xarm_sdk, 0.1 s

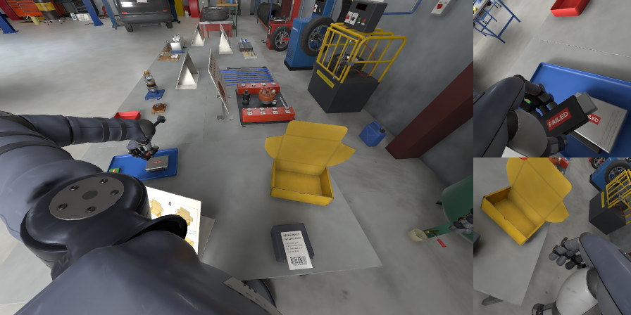R 405 -272 1184, 0 0 -100, 82 58 0, 67, tips 15 6 124, 21 88 126, 4 88 125, -13 89 122, -28 90 109. L 282 698 932, -1 0 -100, 22 -98 -1, 36, tips 15 -22 124, 21 -73 125, 4 -73 125, -13 -73 121, -27 -69 109. Base. Head 36 49. Camera 113 45 1498, 53 38 -75, 58 -81 0
right.set_servo_cartesian([405.3, -272.1, 1184.3, -179.9, 0.1, 125.2])
right.set_gripper_position(594)
right.move_thumb(14.6, 5.9, 124.3)
right.move_index(21.2, 87.9, 125.6)
right.move_middle(4.2, 88.0, 124.9)
right.move_ring(-12.8, 88.6, 121.7)
right.move_little(-27.8, 90.5, 108.7)
left.set_servo_cartesian([281.9, 697.7, 931.6, -179.7, 0.3, 12.5])
left.set_gripper_position(321)
left.move_thumb(14.7, -21.8, 124.2)
left.move_index(20.8, -73.0, 125.5)
left.move_middle(4.0, -73.2, 125.2)
left.move_ring(-12.9, -73.2, 121.4)
left.move_little(-27.2, -69.2, 109.5)
base.move(0.0, 0.0, 0.0)
head.move(35.6, 49.0)

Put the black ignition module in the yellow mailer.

right.set_servo_cartesian([405.5, -272.2, 1184.1, -179.9, 0.1, 125.2])
right.move_thumb(14.7, 5.7, 124.3)
right.move_index(21.2, 88.1, 125.6)
right.move_middle(4.3, 88.2, 124.9)
right.move_ring(-12.8, 88.8, 121.7)
right.move_little(-27.7, 90.7, 109.2)
left.set_servo_cartesian([309.7, 651.0, 933.0, -180.1, 0.0, 3.6])
left.set_gripper_position(189)
left.move_thumb(15.5, -50.1, 115.2)
left.move_index(21.0, -57.1, 121.6)
left.move_middle(4.5, -65.8, 123.2)
left.move_ring(-12.5, -69.5, 120.6)
left.move_little(-27.3, -69.1, 109.5)
head.move(35.5, 49.0)
